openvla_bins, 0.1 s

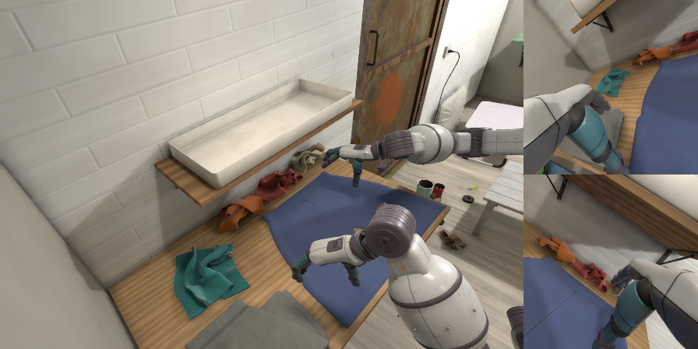R 306 -5 1129, -16 64 75, -78 -55 30, 118, tips 21 -11 153, 30 127 154, 6 128 154. L 170 263 751, 11 79 61, 96 7 -26, 118, tips 22 11 153, 30 -127 154, 6 -128 154. Base. Camera 844, -11 -78 -61

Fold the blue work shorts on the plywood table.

118 134 124 127 131 128 248 128 131 129 128 125 129 128 125 128 129 131 130 128 132 132 249 128 125 129 128 131 129 128 130 128 128 128 128
